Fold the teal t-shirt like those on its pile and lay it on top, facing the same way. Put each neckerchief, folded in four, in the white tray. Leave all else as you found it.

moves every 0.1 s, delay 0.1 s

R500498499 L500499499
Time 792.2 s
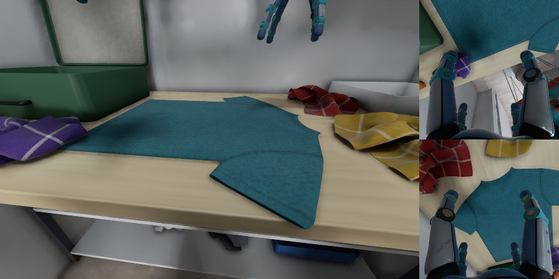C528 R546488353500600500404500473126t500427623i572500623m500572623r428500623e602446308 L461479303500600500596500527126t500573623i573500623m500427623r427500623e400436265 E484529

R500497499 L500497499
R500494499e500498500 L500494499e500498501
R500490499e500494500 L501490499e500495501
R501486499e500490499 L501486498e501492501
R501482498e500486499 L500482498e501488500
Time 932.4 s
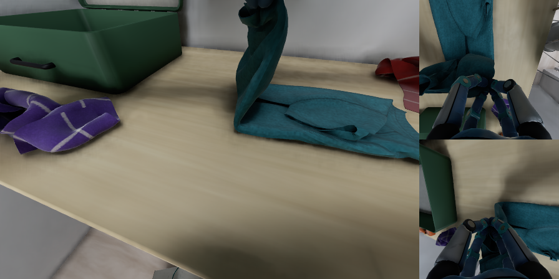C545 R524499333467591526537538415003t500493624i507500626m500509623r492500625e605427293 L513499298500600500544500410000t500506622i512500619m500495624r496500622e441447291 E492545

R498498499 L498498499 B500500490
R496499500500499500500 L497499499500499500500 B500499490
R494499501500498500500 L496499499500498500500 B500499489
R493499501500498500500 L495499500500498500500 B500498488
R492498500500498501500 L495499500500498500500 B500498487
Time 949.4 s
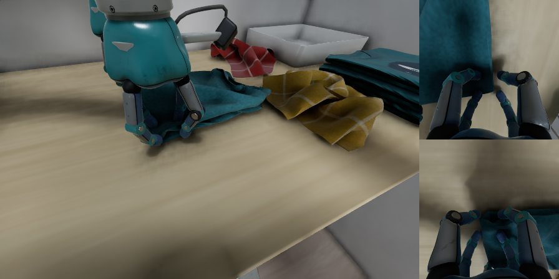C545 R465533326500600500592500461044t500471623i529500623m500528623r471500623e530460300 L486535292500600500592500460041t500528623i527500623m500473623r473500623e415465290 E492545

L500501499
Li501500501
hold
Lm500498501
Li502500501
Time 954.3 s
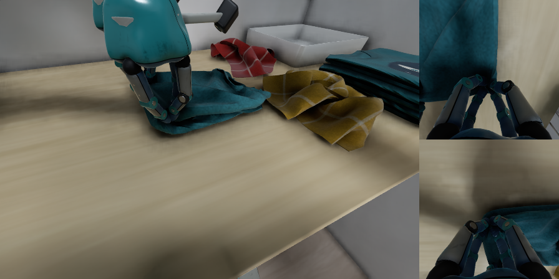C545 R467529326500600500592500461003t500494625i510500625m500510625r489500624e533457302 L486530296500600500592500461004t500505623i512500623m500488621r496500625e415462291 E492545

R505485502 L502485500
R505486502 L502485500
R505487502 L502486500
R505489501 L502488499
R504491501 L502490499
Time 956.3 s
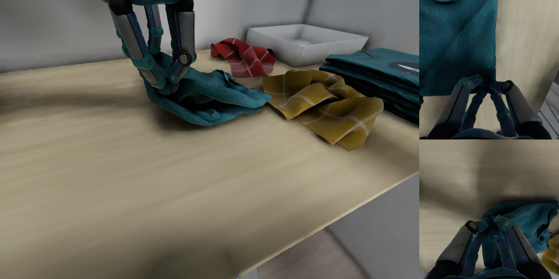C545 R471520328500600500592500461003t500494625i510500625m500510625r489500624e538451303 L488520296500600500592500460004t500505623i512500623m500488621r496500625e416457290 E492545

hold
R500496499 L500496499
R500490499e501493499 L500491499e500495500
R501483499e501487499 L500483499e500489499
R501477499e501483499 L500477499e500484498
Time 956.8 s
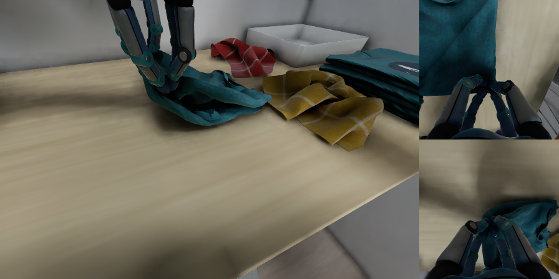C545 R471519328500600500592500461003t500494625i510500625m500510625r489500624e538450303 L488519296500600500592500460004t500505623i512500623m500488621r496500625e416456290 E492545

R500473499r540500463e501481498 L500473499e500481498
R499477499e500483498 L500477499e500483498
R500479499e500483499 L500480499e500483498
R500477499e500481499 L500478499e501481498
R500476499e500480499 L500476499e500480499
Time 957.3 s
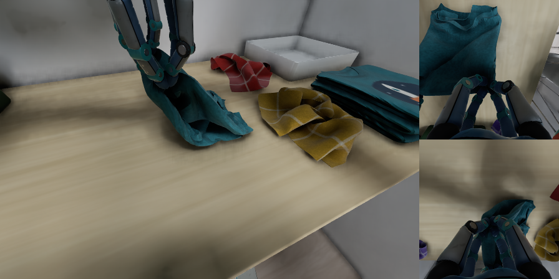C545 R471518328500600500592500461003t500494625i510500625m500510625r489500624e538451302 L488518296500600500592500461004t500505623i512500623m500488621r496500625e416458289 E492545

R500477499e500480499 L500477499e500480499
R500477499e500480499 L500477499e500480499
R501476499e500480499 L501476499e500480499
R501480499e501483499 L501480499e500483500
R500483499e500486500 L500483499e500486499
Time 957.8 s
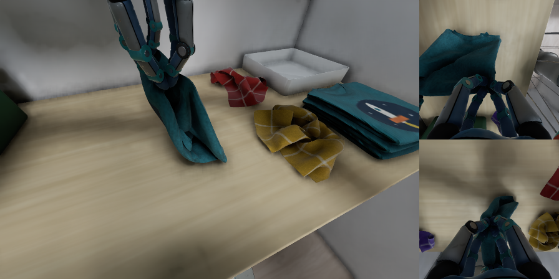C545 R471518328500600500592500461003t500494625i510500625m500510624r489500624e538452302 L487518296500600500592500460004t500505623i512500623m500488621r496500625e416459289 E492545

R500487499e499488500 L500487499e500488499
R500493499 L500493499e501494500
R500498499
hold
hold
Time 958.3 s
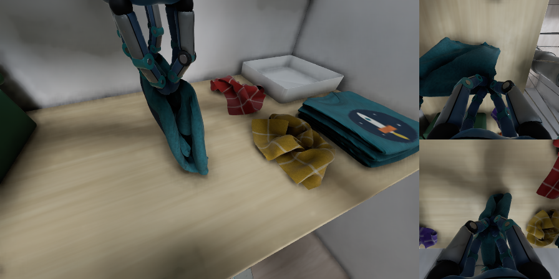C545 R471520328500600500592500461003t500494625i510500625m500510624r489500624e538454302 L487520296500600500592500460004t500505623i512500623m500488621r496500625e416461289 E492545

R500497499
hold
hold
R502495500500501501500 L500496499
R504492501501502502500 L500492499501502501500
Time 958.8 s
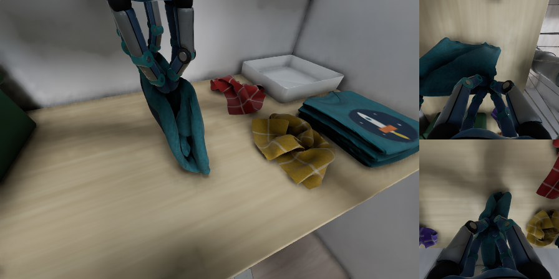C545 R471519329500600500592500461003t500494625i510500625m500510624r489500624e538454302 L487519296500600500592500460004t500505623i512500623m500488621r496500625e416460289 E492545

R507487503502504503500 L501487500503504502500
R509483505503506504500 L501484500504506503500
R511480506503507505500 L500481501505507503500
R513479506503508505500 L500479501505508503500
R513480506503508505500 L499480501506508503500
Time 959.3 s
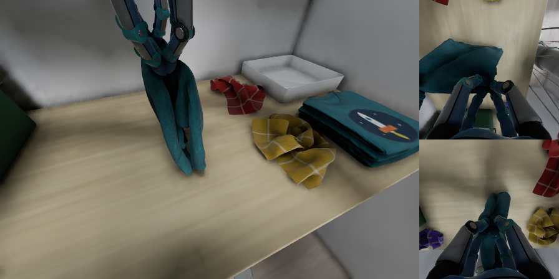C545 R475513331494600504588507453002t500494625i510500625m500510624r489500624e546449304 L487513297497600506588506453004t500505623i512500623m500487621r496500625e417455288 E492545

R512481506503508506500 L499481501506508503500
R511483505503508506500 L499483502505508504500
R511485504503508506500 L500485502505508504500r537500460
R511487503503508506500 L500487502505508504500
R511489503502509506500 L498489502505509504500
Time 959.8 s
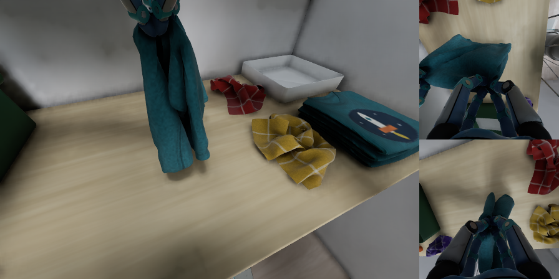C545 R481504335484598512578520441002t500494625i510500625m500510624r489500624e558442305 L487504299492598517579516441004t500505623i512500623m500487621r496500625e419448288 E492545

R511490503501509506500 L498490502505509504500
R510490502501509506500 L498490502505509504500
R510490502502510506500 L498490502505509505500
R510490502502509506500 L498491502504509505500
R510491501502509506500 L498491503504509505500
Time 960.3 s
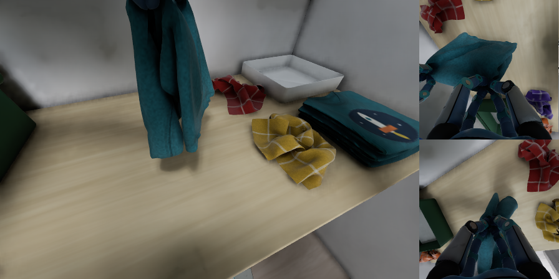C545 R487499337476595519564530429002t500494625i510500625m500510624r489500624e569439305 L486499301489595528567528431004t500505623i512500623m500487621r496500625e419443287 E492545

R510492501502509506500 L498492503505509505500
R510492501501510506500 L497492503505510504500
R509492501501510506500 L497492503504510504500
R508493501502509506500 L497493503504509505500
R509493501502509506500 L497493502505509505500
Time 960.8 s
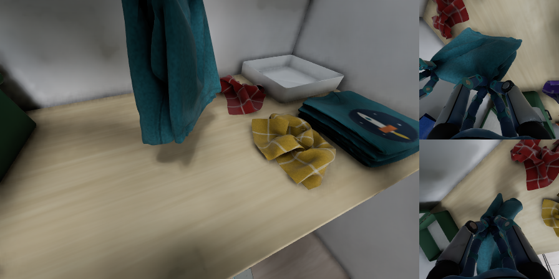C545 R492495338469591526546539420002t500494625i510500625m500509624r489500624e578436304 L484495304487592538550539423004t500505623i512500623m500487621r496500625e419439286 E492545

R509493500502509507500 L497494503505509505500
R509494499502509507500 L496495503505509505500
R508496499501509506500m500461463 L496495503505509504500
R508496499501510506500 L496495503504510504500
R507497498502509506500 L496496503504509504500
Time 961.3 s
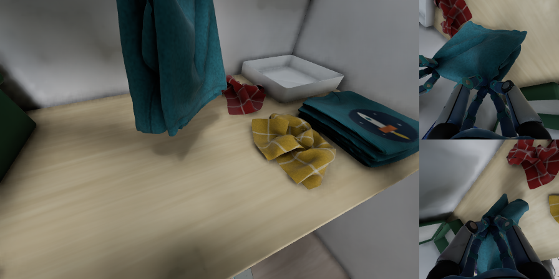C545 R497492339464586535527546415002t500494625i510500625m500509624r489500624e586435302 L482493306486586548533550420004t500505623i512500623m500488621r496500624e418437285 E492545

R506497498502508505500 L496497503504508504500
R505498498501506504500 L497498502503506504500
R504498498501505503500 L497499502502504503500
R503498498500503502500 L498499501501503501500
L500498499501501500500
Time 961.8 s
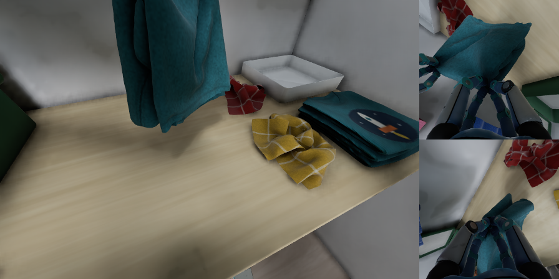C545 R500492339462582543511550414002t500494625i510500625m500509624r489500624e590434301 L480492308487582555518557420004t500505623i512500623m500488621r496500624e416435284 E492545

hold
R500499499 L501499499
L500499499
E501497
E507479
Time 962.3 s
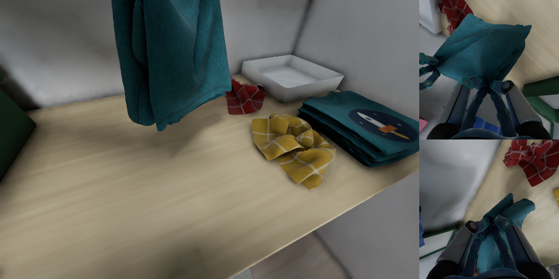C545 R500492338461582542510549414002t500494625i510500624m500509624r489500624e590434301 L480492308488582556517557420004t500505623i512500623m500488621r496500624e415435284 E492545

E516450
E525423
E528412
E524424
hold
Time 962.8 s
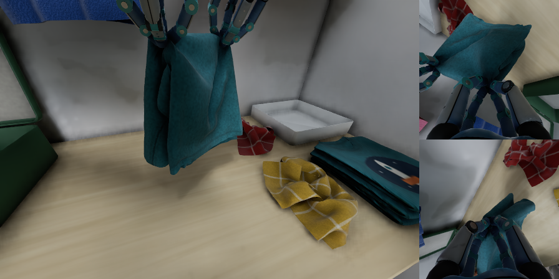C529 R509498335465582546503549413002t500494625i510500624m500509624r489500624e596440290 L487498307493582557510557419004t500505623i512500623m500488621r496500624e420441288 E497529

hold
hold
hold
hold
hold
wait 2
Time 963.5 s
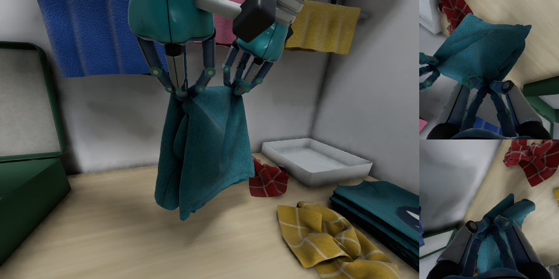C520 R515501334468582547498549413002t500494625i510500624m500509624r489500624e599444285 L491501307496582557506557418004t500505623i512500623m500488621r496500624e423445291 E500520

hold
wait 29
B494500500
B482500500
B469500500
B458500500
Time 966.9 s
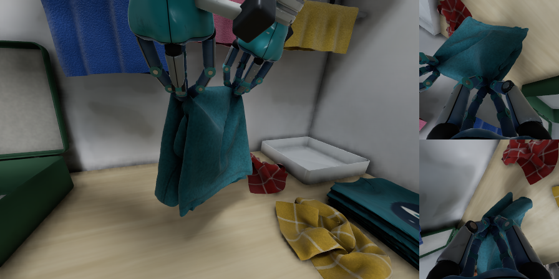C520 R515502334468582547498549413002t500494625i510500624m500509624r489500624e599444285 L491502307495582557507557418004t500505623i512500623m500488621r496500624e423445292 E500520

B449500500
B443500500
B440500500
B441500500
B444500500
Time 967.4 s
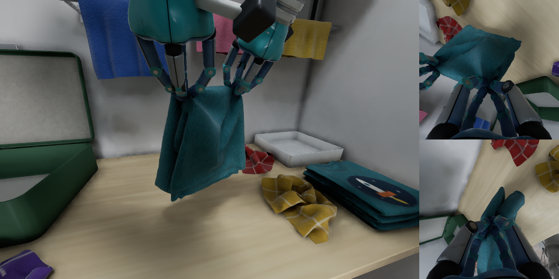C520 R515501334468582547498549413002t500494625i510500624m500509624r489500624e599444288 L491501307496582557506557418004t500505623i512500623m500488621r496500624e423445294 E500520

B453500501
B464500501
B475500501
B489500500
B497500496
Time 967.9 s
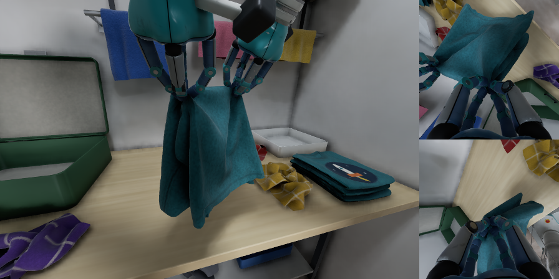C520 R515501334468582547498550413002t500494625i510500624m500509624r489500624e599444286 L491501307496582557506557418004t500505623i512500623m500488621r496500624e423445292 E500520

B500500487
B501500475
R501497497 B501499466
B501498459
R501499500 L501499500 B501497451
